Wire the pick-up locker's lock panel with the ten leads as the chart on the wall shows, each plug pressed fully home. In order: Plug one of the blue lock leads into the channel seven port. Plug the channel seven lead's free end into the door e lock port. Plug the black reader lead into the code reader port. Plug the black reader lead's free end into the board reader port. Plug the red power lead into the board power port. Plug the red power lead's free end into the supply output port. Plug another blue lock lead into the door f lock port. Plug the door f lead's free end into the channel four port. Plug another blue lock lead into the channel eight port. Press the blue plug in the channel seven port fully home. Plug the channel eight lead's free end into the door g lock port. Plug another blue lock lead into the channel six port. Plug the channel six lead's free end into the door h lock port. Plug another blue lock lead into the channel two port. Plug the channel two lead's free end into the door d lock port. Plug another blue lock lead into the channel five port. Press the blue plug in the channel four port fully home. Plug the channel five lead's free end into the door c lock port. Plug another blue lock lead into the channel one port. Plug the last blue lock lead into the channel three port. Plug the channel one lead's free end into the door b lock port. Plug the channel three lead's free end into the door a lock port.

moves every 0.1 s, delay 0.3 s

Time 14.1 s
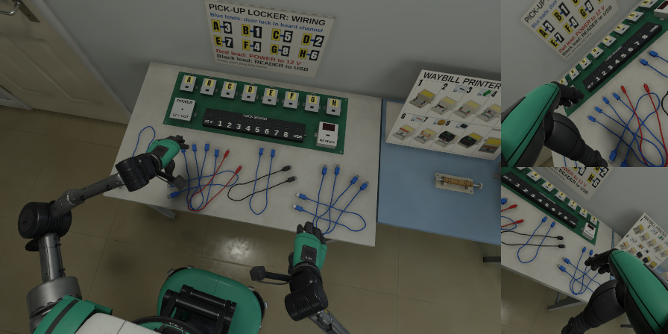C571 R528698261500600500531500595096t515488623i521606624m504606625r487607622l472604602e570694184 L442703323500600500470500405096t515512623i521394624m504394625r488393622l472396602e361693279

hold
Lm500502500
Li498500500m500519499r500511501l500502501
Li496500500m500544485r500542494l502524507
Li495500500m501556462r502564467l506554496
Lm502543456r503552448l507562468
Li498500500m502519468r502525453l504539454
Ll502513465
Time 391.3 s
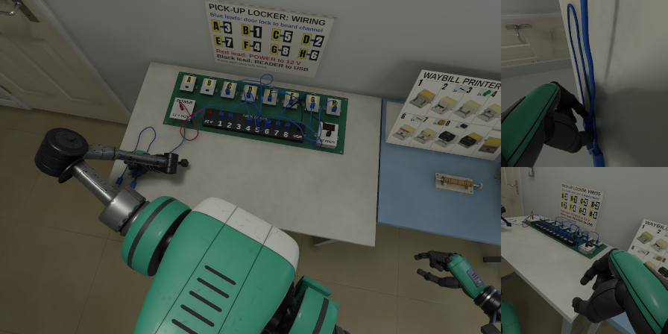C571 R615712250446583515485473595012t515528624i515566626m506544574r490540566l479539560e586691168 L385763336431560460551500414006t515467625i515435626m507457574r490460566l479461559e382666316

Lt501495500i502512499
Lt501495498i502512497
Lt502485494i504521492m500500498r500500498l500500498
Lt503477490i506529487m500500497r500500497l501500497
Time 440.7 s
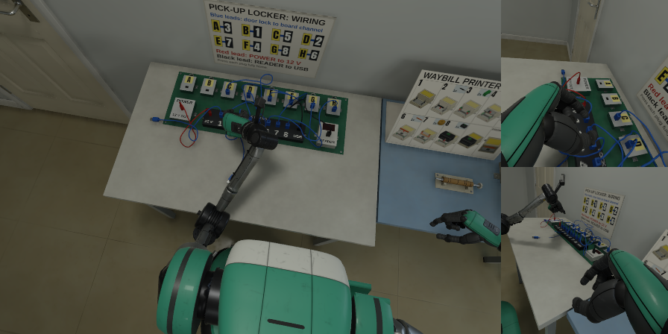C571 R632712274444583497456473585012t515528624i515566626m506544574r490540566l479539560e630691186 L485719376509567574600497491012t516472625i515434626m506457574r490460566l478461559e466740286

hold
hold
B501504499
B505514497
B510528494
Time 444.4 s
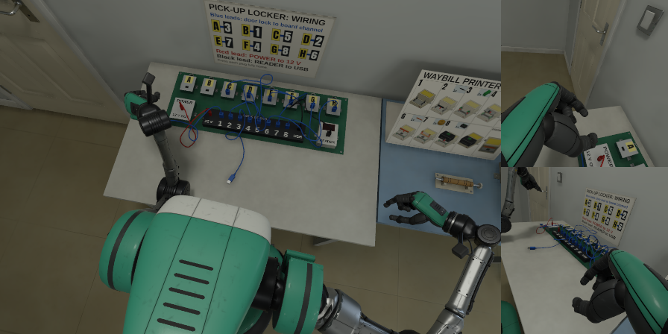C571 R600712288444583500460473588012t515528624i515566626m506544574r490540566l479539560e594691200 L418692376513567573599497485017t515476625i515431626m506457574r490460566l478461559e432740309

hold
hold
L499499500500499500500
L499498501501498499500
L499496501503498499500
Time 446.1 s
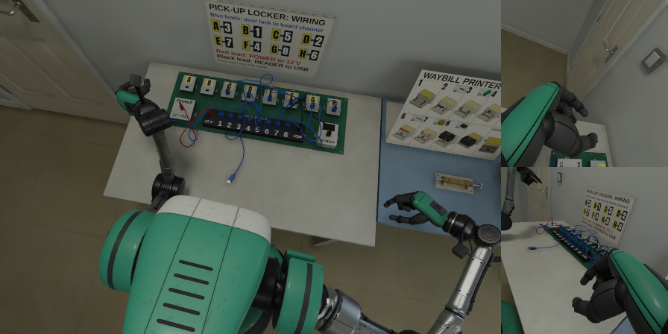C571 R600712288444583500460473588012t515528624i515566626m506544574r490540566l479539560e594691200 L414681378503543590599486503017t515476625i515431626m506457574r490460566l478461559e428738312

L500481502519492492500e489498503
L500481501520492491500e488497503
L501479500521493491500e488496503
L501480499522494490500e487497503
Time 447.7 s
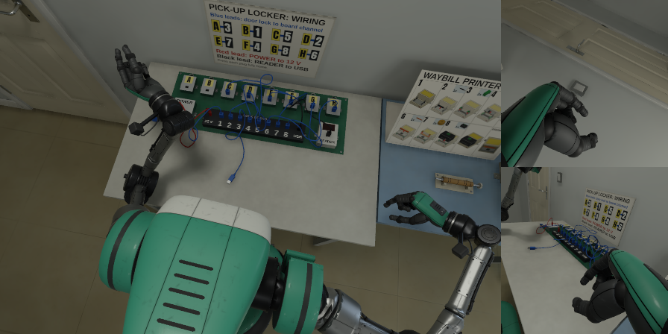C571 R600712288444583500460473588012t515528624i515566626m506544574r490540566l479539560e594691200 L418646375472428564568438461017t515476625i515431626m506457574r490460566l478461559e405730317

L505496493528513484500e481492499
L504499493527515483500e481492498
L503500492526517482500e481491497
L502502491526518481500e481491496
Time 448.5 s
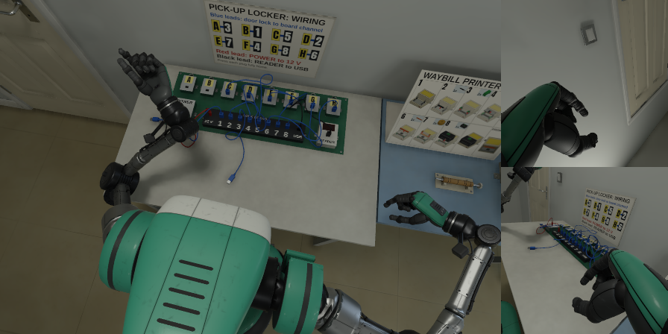C571 R600712288444583500460473588012t515528624i515566626m506544574r490540566l479539560e594691200 L421644367447417517514471405017t515476625i515431626m506457574r490460566l478461559e390723315

L502505494522525480500e481490493
L504504496521526483500e480489492
L509502504520527492500e476489488
L515497516514523509500e474490483
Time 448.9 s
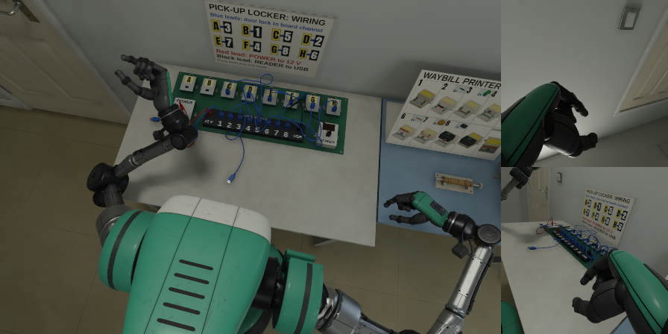C571 R600712288444583500460473588012t515528624i515566626m506544574r490540566l479539560e594691200 L421646364431428512482501402017t515476625i515431626m506457574r490460566l478461559e385720314

L520496527506512528500e476493482
L522498533500499541500e481495484
L522504535498491547500e485497485
L521512536497487550500e487497486
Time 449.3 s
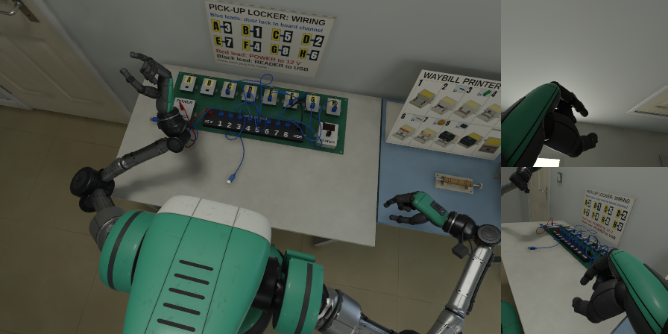C571 R600712288444583500460473588012t515528624i515566626m506544574r490540566l479539560e594691200 L427646369442421520448518417017t515476625i515431626m506457574r490460566l478461559e373715307

L519522536498486552500e488498486
L516529535499487552500e488497487
L515536531499489552500e489496489
L514541527501492551500e490495490
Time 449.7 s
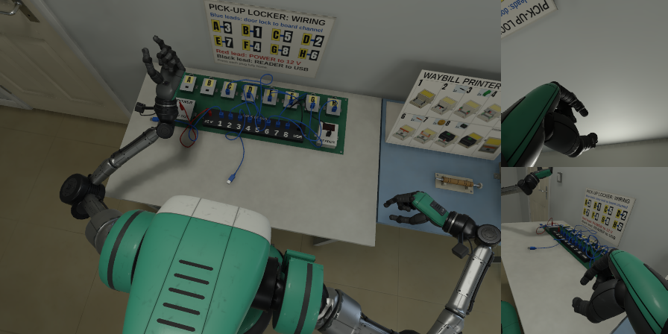C571 R600712288444583500460473588012t515528624i515566626m506544574r490540566l479539560e594691200 L439649384501402518462483409017t515476625i515431626m506457574r490460566l478461559e369715302

L514544521503495551500e492494493
L514544513504498550500e493492495
L516545505506502549500e494491497
L517543498508505549500e495489500
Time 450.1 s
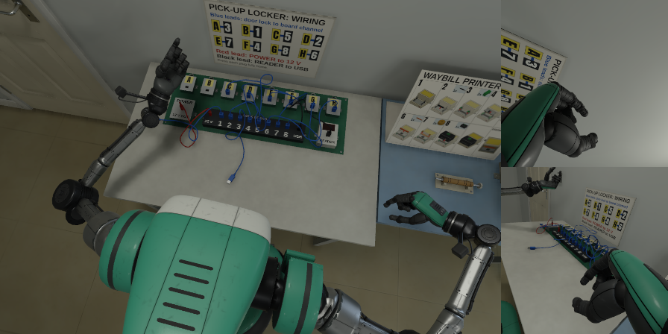C571 R600712288444583500460473588012t515528624i515566626m506544574r490540566l479539560e594691200 L447666395563426521493467406017t515476625i515431626m506457574r490460566l478461559e365713298

L517542493510507549500e496488502
L515541489511509548500
L511536485512511547500
L506534484513512547500
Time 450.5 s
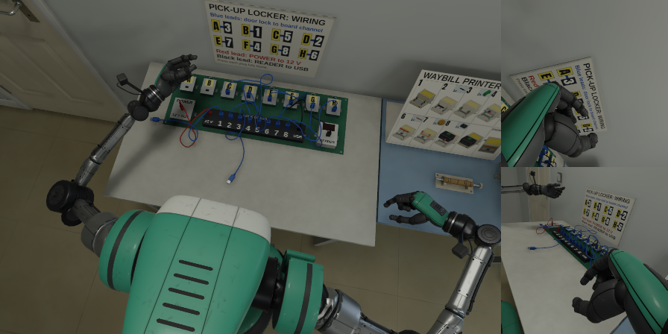C571 R600712288444583500460473588012t515528624i515566626m506544574r490540566l479539560e594691200 L455687395598482512508478403017t515476625i515431626m506457574r490460566l478461559e363710298

L499530486513511546500
L492527488513510544500
L484522491512509542500
L477518494510508541500e500485506
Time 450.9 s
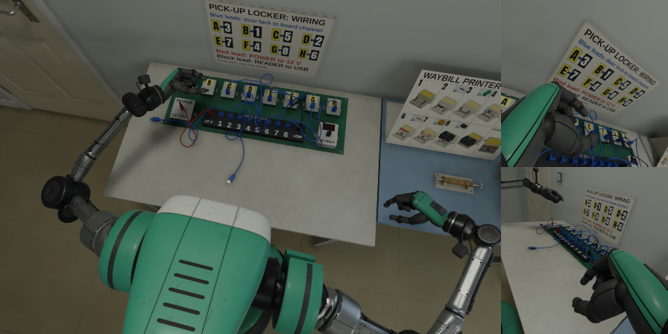C571 R600712288444583500460473588012t515528624i515566626m506544574r490540566l479539560e594691200 L458704388589546499500499400017t515476625i515431626m506457574r490460566l478461559e363705300

L472513496509506539500e500486505
L469508498508505537500e500488504
L466504499507504534500e501489504
L465499499506502532500e500488503
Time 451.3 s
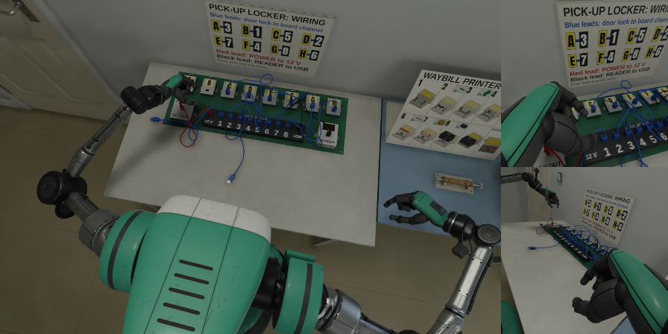C571 R600712288444583500460473588012t515528624i515566626m506544574r490540566l479539560e594691200 L447714386549587501486509401017t515476625i515431626m506457574r490460566l478461559e363699302

L465495499505500529500e500489503
L466492499504500527500e501491503
L467491498502499525500e500492502
L470488497502498522500e501492502
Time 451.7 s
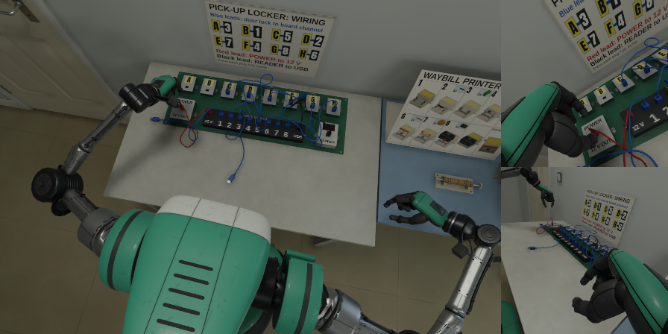C571 R600712288444583500460473588012t515528624i515566626m506544574r490540566l479539560e594691200 L431715385505600508479509403017t515476625i515431626m506457574r490460566l478461559e363695303

L473488496501497520500e501493502
L476487496501497518500
L478489496501498515500
L481490496500498513500
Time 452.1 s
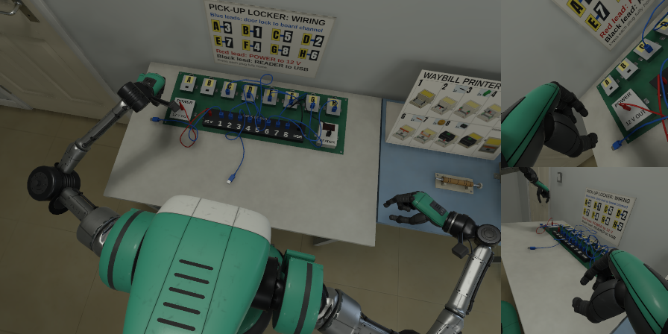C571 R600712288444583500460473588012t515528624i515566626m506544574r490540566l479539560e594691200 L417710384473596510479505402017t515476625i515431626m506457574r490460566l478461559e363691304

L484490496500497511500
L488492497500498509500
L490494497500498507500
L493495498500499504500
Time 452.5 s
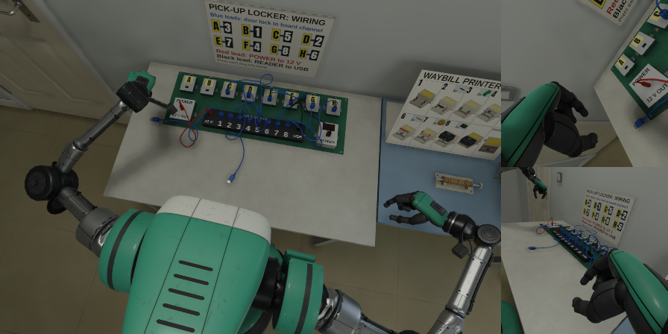C571 R600712288444583500460473588012t515528624i515566626m506544574r490540566l479539560e594690200 L409706383456589510481502402017t515476625i515431626m506457574r490460566l478461559e363690303

L496496499500499502500
hold
L500500500500500501500
hold
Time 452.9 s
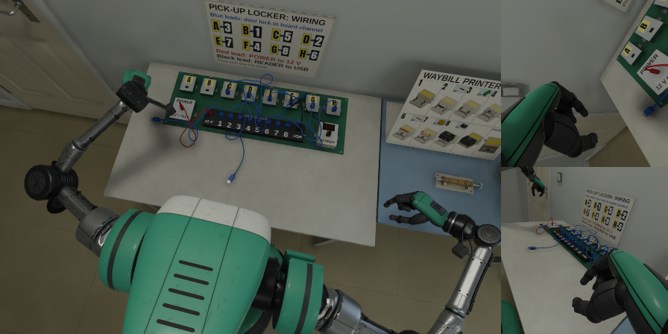C571 R600712288444583500460473588012t515528624i515566626m506544574r490540566l479539560e594690200 L405703381449585509483500401017t515476625i515431626m506457574r490460566l478461559e363689304

hold
L501514502
L502530506
L503546510e498507497
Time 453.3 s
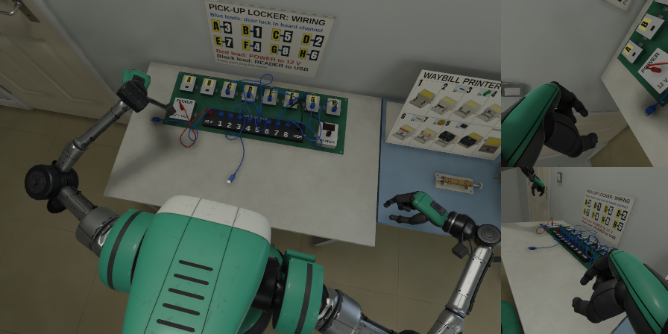C571 R600712288444583500460473588012t515528624i515566626m506544574r490540566l479539560e594690200 L404703381448585509484500401017t515476625i515431626m506457574r490460566l478461559e363689304

L504556513
L504563513
L504564512
L501558509
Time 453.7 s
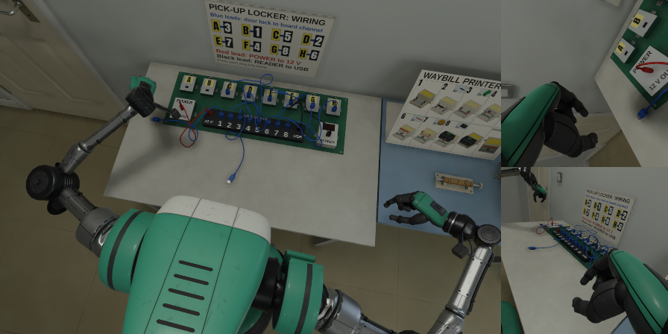C571 R600712288444583500460473588012t515528624i515566626m506544574r490540566l479539560e594691200 L406720385448585508484500401017t515476625i515431626m506457574r490460566l478461559e363693303

L497549505
L495537503
L493526501
L496513501
